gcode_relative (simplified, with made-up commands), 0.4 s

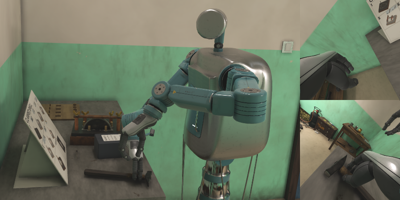R 397 155 862, -3 10 -99, 12 99 10, 10, tips 19 34 124, 23 60 126, 3 58 125. L 459 359 1041, 0 1 -100, -93 -38 0, 26, tips 15 -26 124, 21 -67 125, 4 -68 125. Base. Camera 672 1496 1535, -22 -94 -26, -98 21 6

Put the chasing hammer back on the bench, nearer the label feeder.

T1 G91 G1 X-0.1 Y0.4 Z-7.2 A0.3 B0.0 C0.4 S0.0
T2 G91 G1 X0.0 Y0.0 Z0.0 A0.0 B0.0 C0.0 S26.0
